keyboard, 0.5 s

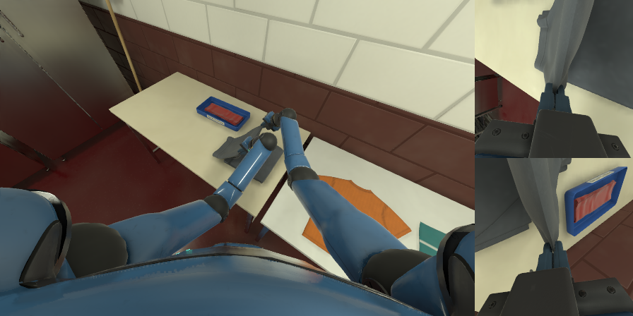R 156 658 683, -32 76 56, -69 -59 42, 6. L 22 659 492, -44 81 40, 66 59 -47, 7. Base. Camera 1647, 0 83 56, 100 0 0

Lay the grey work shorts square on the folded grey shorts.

R> d27 f31 s19 k5 q1 L> d27 f31 s20 x1
